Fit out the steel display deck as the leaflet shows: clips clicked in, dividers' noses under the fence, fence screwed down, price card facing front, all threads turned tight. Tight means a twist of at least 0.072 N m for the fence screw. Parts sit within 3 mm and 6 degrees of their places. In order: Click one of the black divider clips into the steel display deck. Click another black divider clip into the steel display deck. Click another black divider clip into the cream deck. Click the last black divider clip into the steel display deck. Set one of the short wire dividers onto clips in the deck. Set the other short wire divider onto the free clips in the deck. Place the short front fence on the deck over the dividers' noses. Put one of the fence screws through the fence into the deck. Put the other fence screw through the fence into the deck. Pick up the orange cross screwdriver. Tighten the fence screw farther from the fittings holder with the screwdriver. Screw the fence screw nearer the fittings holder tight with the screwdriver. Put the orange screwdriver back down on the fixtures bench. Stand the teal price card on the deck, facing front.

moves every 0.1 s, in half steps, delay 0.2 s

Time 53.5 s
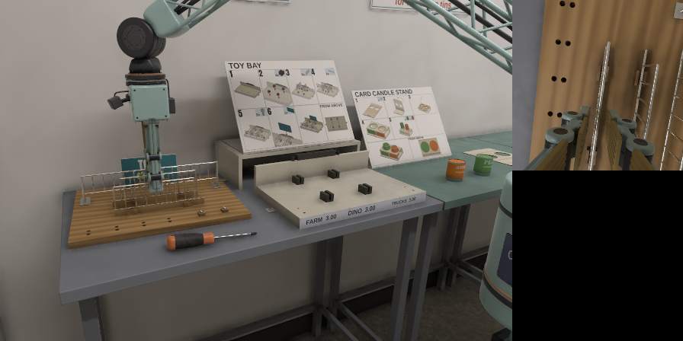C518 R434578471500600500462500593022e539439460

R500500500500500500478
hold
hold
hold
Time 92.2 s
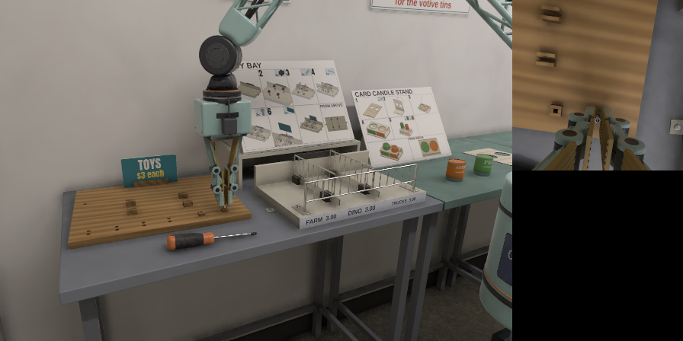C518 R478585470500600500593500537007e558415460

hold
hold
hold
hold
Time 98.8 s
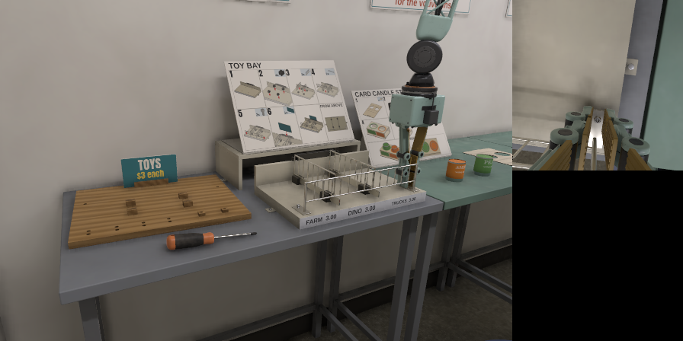C518 R607586507500600500590500543015e637388496

R493436497500498500540
R479424490500492500540
R463422479499486498540
R443426470499482498538
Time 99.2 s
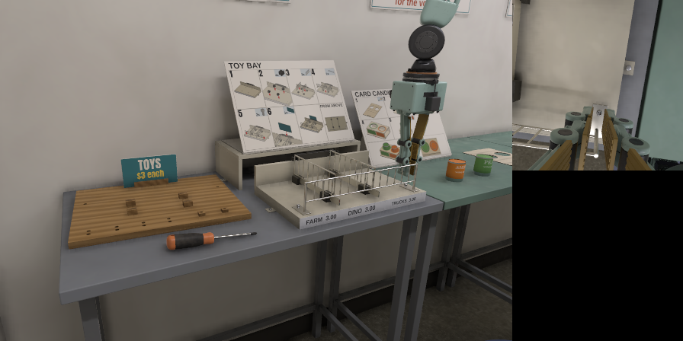C518 R606576507499600500590500545017e645382492

R429434465499478498500
R418450458500474500500
R410468453498474501500
R401486450498474501500
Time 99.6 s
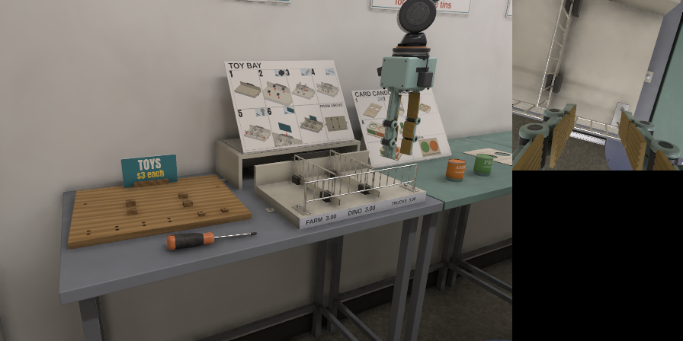C518 R592560499500600501581499559060e655377482

R398496449498474501500
R397502448497474502500
R399502447497474502500
R400502448497474502500
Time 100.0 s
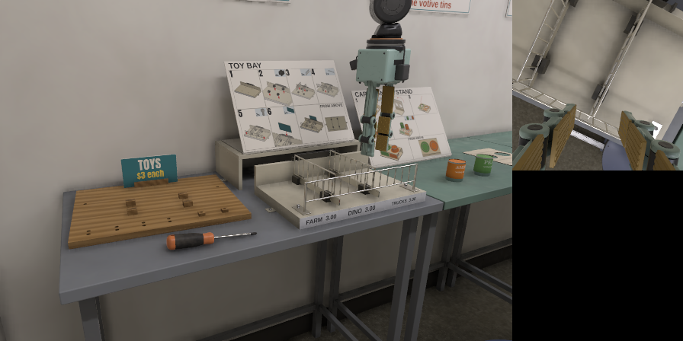C518 R571557489501600501569498573060e644381477

R399504447498474504500
R397504448498476504500
R399502447498476504500
R399502447498474504500
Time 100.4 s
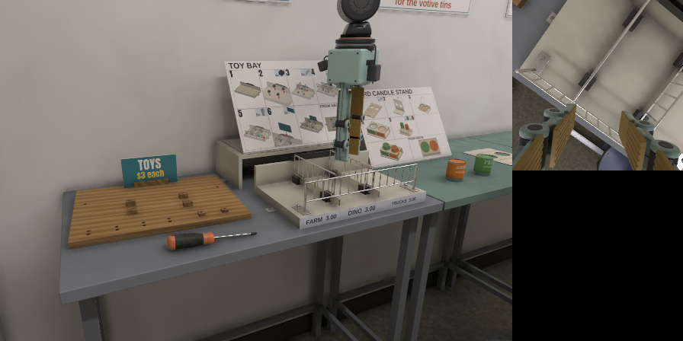C518 R553557479502600501556498583060e634386473

R400502448498474504500
R397502448498474504500
R397504448498474504500
R400502448498476504500
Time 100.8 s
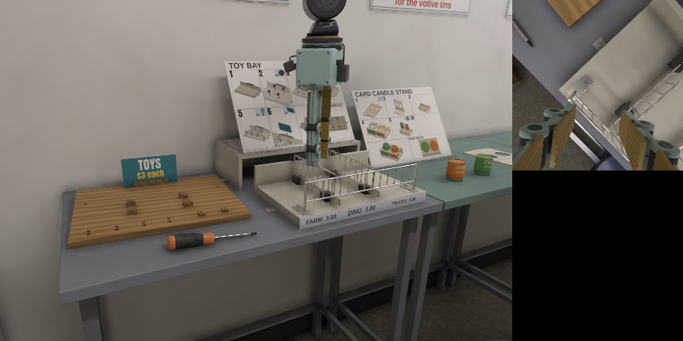C518 R532557468502600501540498592060e621394467

R400504448498476504500
R400504448499474506500
R401508450499474506500
R406516451498474504500
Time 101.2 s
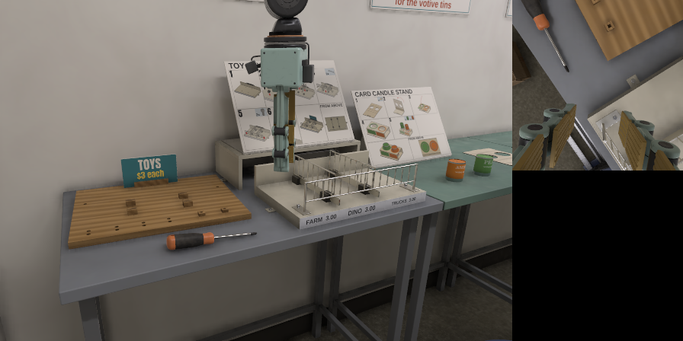C518 R509557456502600501521499598060e605407460

R412528457498476504500
R419540460498476504500
R427546461499474506500
R429550465499474506500
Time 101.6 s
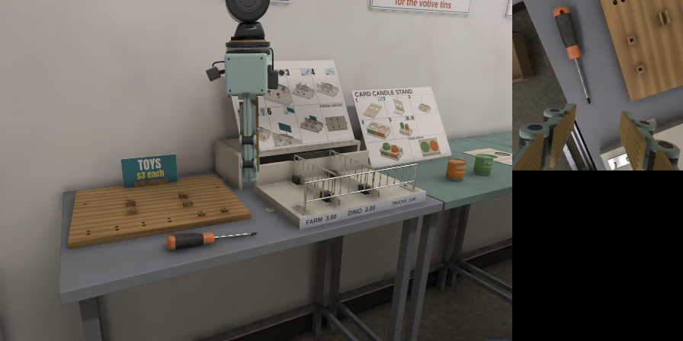C518 R493561448502600501505499600060e595417457

R429552465499474506500
R427552464498476504500
R428552463498476504500
R429548465498476504500
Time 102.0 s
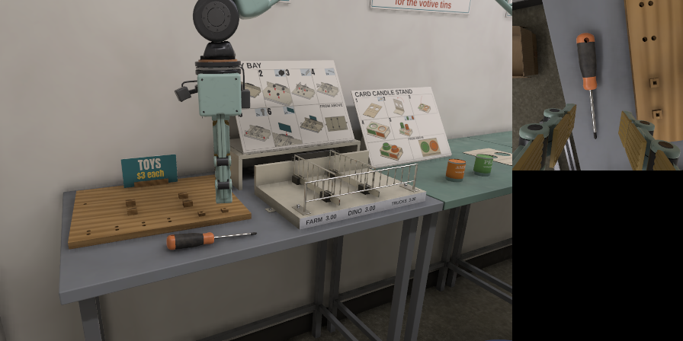C518 R478570440502600501486500599060e584432452

R436544468499478506500
R451536477499482506500
R469524485499488506500
R484512494
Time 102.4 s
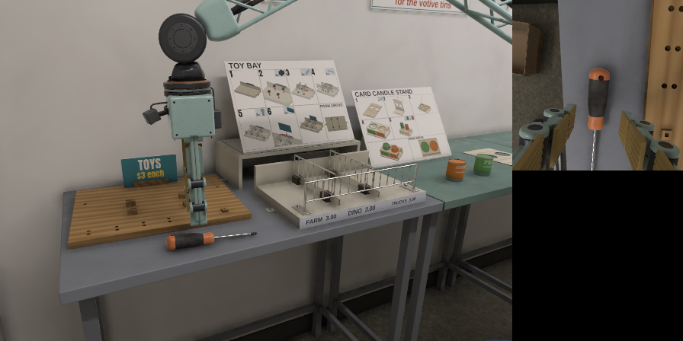C518 R465579433502600500470500595060e573449448

R493506497
hold
hold
R500536500
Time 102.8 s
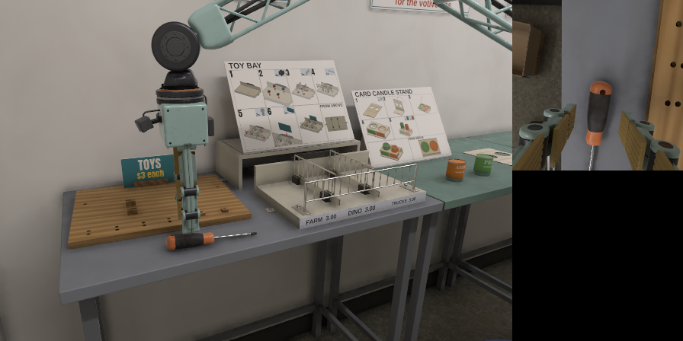C518 R462582432500600500467500594060e571454447

R500568500
R497574499
R500544500
R500514500
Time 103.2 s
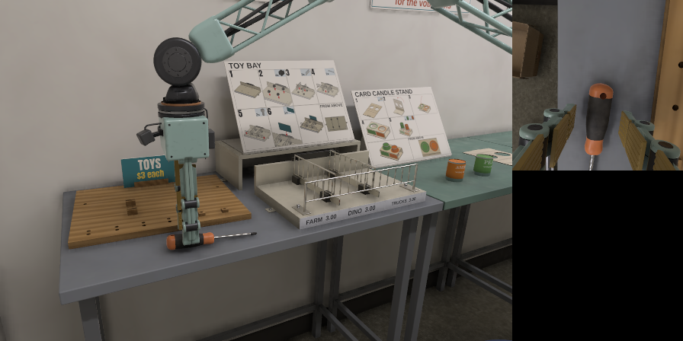C518 R461592432500600500467500594060e568459446

hold
hold
R500500500500500500469
hold
hold
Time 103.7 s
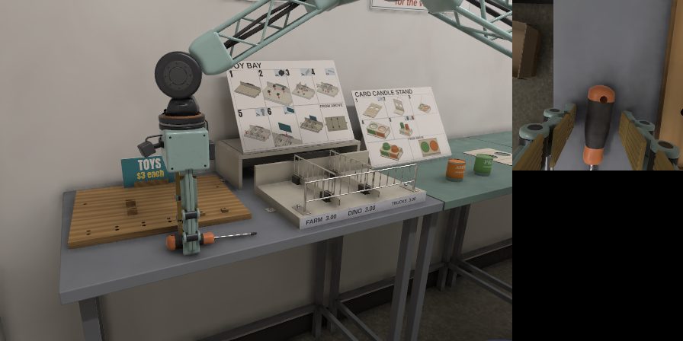C518 R461594432500600500467500594060e568460446

hold
hold
hold
hold
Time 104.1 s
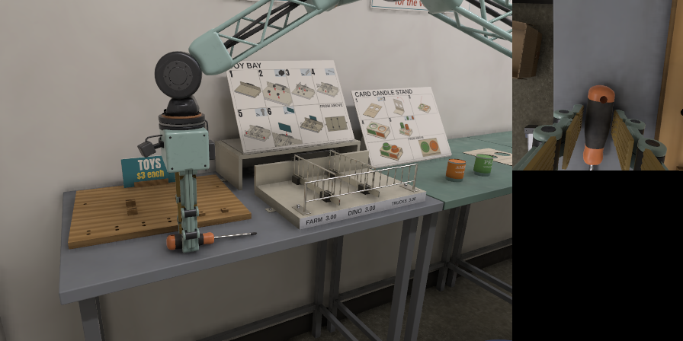C518 R461594432500600500467500594033e568460446

R500500500500500500496
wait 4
R501490502
R506476506499500503500
R518456517495496510500
R534442530492494517500
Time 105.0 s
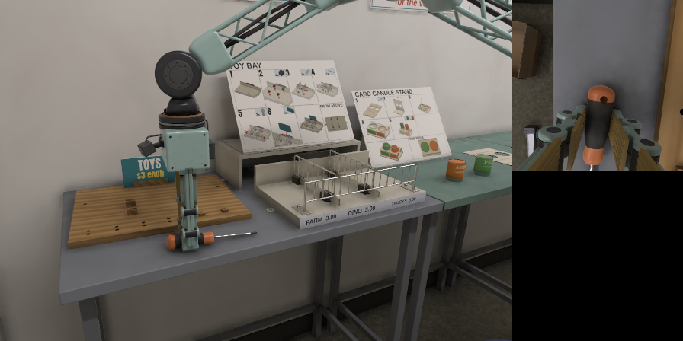C518 R462592432499600500467500594032e569458447

R547442543488494522500
R554450551487492525500
R558464553489492524500
R560470552489492524500
